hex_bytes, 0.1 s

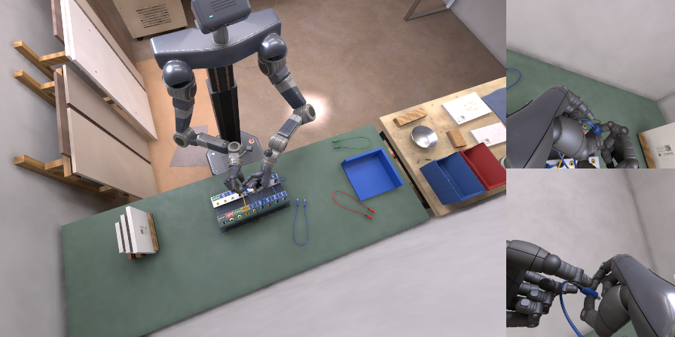R -33 998 252, 46 23 -86, -54 -70 -48, 1, tips 18 35 106, 19 56 107, 7 45 62, -10 43 56, -22 42 51. L -13 976 271, -85 42 -31, -44 -25 87, 15, tips 15 -26 124, 15 -68 125, 6 -44 74, -10 -40 66, -21 -39 59. Base. Camera 2131, 1 94 35, 100 -1 0

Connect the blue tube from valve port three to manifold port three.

800800800800800800FF4800800800800800800800800800800800800800800800801803805800800800E83800800800800800800800800800800800800800800800800800800
